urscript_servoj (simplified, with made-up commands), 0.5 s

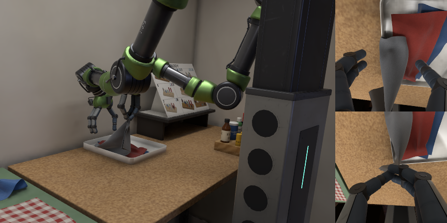R joints -26 11 103 44 -93 119, 465 67 985, -1 13 -99, 12 -98 -13, 0, tips 0 -3 141, 12 3 143, -12 6 145. L joints -9 30 63 37 -91 111, 607 75 906, -19 5 -98, 11 -99 -7, 93, tips 0 56 145, 12 -54 146, -12 -54 146. Torso joints 715. Base. Camera -419 752 1226, 69 -70 -19, -71 -71 6
right: servoj([-0.4477, 0.1885, 1.7939, 0.7739, -1.6214, 2.0853])
right: rq_move(255)
right: set_thumb([0.000, -0.003, 0.141])
right: set_index([0.012, 0.003, 0.143])
right: set_middle([-0.012, 0.006, 0.145])
left: servoj([-0.1527, 0.5272, 1.0948, 0.6498, -1.5906, 1.9314])
left: rq_move(68)
left: set_thumb([0.000, 0.056, 0.145])
left: set_index([0.012, -0.054, 0.146])
left: set_middle([-0.012, -0.054, 0.146])
set_torso([0.715])
set_base([0.000, 0.000, 0.0000])

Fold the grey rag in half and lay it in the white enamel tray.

right: servoj([-0.4435, 0.1861, 1.7933, 0.7812, -1.6191, 2.0809])
right: rq_move(254)
right: set_thumb([0.000, 0.009, 0.135])
right: set_index([0.012, -0.004, 0.140])
right: set_middle([-0.012, -0.006, 0.139])
left: servoj([-0.1539, 0.5396, 1.0528, 0.6542, -1.5848, 1.9362])
left: rq_move(65)
left: set_index([0.012, -0.055, 0.146])
left: set_middle([-0.012, -0.055, 0.146])
set_base([0.000, 0.000, 0.0001])
